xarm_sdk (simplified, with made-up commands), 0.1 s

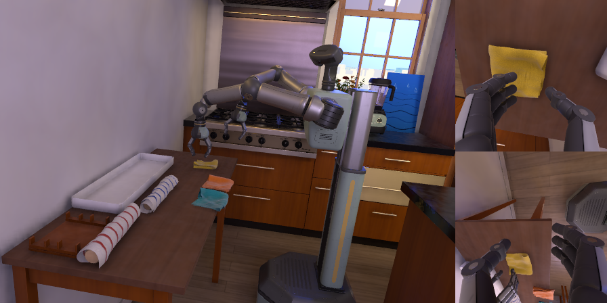R 518 -193 136, 19 9 -98, -98 1 -19, 70, tips 0 -45 145, 23 43 146, 0 43 146, -23 43 147. L 660 44 65, -6 0 -100, 99 10 -6, 48, tips 0 33 145, 23 -32 147, 0 -32 146, -23 -32 147. Base. Camera 317 1675 545, 12 -96 -27, -99 -14 8
right.set_servo_cartesian([518.1, -192.9, 136.2, -168.9, 5.0, -89.8])
right.set_gripper_position(474)
right.move_thumb(0.0, -44.6, 145.0)
right.move_index(23.0, 43.1, 146.5)
right.move_middle(0.0, 43.4, 146.4)
right.move_ring(-23.0, 43.0, 146.5)
left.set_servo_cartesian([660.2, 43.6, 65.4, -176.4, -0.3, 95.7])
left.set_gripper_position(322)
left.move_thumb(0.0, 33.4, 144.9)
left.move_index(23.0, -32.0, 146.9)
left.move_middle(0.0, -32.1, 146.4)
left.move_ring(-23.0, -31.9, 146.7)
base.move(0.0, 0.0, 0.0)

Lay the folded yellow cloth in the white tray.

right.set_servo_cartesian([518.2, -192.9, 136.2, -168.8, 5.0, -89.8])
right.move_thumb(0.0, -43.6, 145.1)
right.move_index(23.0, 42.9, 146.4)
right.move_middle(0.0, 43.5, 146.4)
right.move_ring(-23.0, 42.6, 146.5)
left.set_servo_cartesian([659.5, 44.2, 72.5, -177.5, 0.0, 95.7])
left.set_gripper_position(327)
left.move_thumb(0.0, 33.9, 144.3)
left.move_index(23.0, -32.4, 146.9)
left.move_middle(0.0, -32.3, 146.2)
left.move_ring(-23.0, -31.3, 146.6)
base.move(0.0, -0.1, 0.0)
